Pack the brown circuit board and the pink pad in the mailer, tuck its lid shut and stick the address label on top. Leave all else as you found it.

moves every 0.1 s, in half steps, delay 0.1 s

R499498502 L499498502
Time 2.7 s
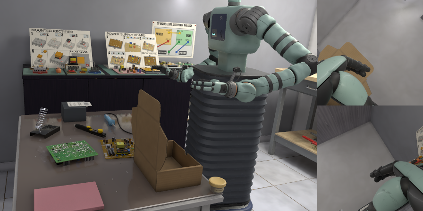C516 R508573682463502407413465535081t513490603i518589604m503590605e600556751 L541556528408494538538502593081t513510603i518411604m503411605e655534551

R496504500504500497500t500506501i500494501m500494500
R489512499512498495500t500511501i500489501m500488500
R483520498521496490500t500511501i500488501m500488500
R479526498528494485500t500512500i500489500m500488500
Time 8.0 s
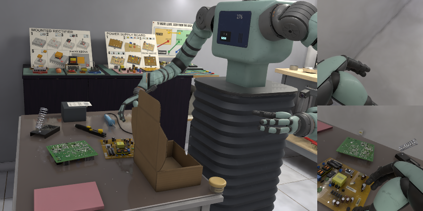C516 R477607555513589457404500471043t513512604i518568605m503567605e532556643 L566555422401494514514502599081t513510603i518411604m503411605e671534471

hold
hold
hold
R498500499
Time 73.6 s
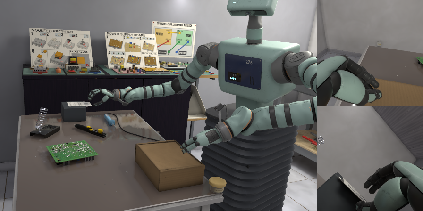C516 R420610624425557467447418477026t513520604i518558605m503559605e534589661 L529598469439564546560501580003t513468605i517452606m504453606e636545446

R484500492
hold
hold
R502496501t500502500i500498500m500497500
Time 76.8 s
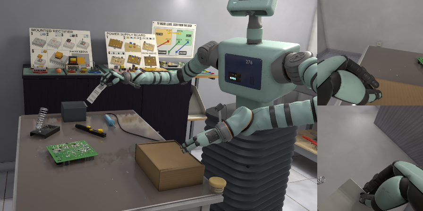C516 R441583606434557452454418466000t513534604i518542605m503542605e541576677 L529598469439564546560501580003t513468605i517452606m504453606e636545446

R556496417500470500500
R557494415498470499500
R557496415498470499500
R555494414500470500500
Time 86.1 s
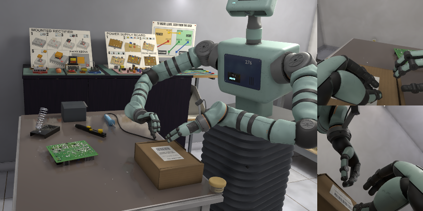C516 R504600514533557425524418448035t514511605i518559605m503559605e495566626 L521601501438564545558500582010t513472605i517449606m503450606e623571455

R472452567 L560452436e572432461
R469456569 L562456433e580428467
R470456568t500502500 L561458434e580424476
R478464556 L550464447
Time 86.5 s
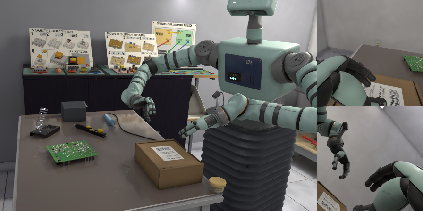C516 R497590529533558425524418448037t513514604i518563605m503564605e494556639 L534591486438564545558500581035t513484605i517436606m503437606e641555448

R483472541 L536474460
R491484522 L520486479
L508494493
hold
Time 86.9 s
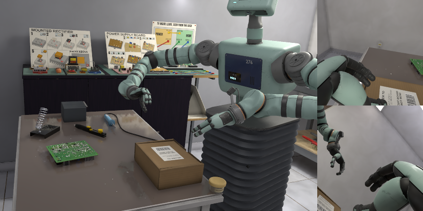C516 R494585537533557425524418448036t513515604i518563605m503564605e495552643 L540586479438564545558500581036t513485605i517436606m503437606e648548447

hold
hold
hold
R501498503
R501498503
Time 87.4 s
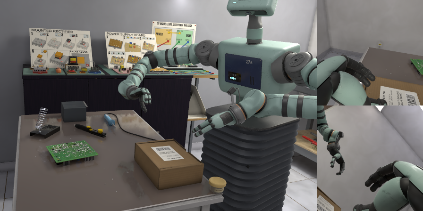C516 R494585536533557425524418448036t513515604i518563605m503564605e495552643 L540586479438564545558500581036t513485605i517436606m503437606e648548447

hold
hold
hold
hold
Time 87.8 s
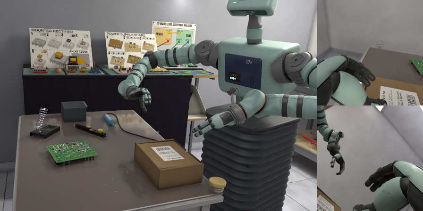C516 R494585537533557425524418448036t513515604i518563605m503564605e495552643 L540586479438564545558500581036t513485605i517436606m503437606e648548447

hold
hold
hold
hold
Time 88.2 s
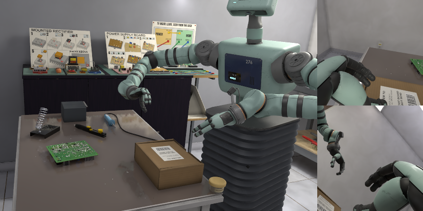C516 R494585537533557425524418448036t513515604i518563605m503564605e495552643 L540586479438564545558500581036t513485605i517436606m503437606e648548447

done
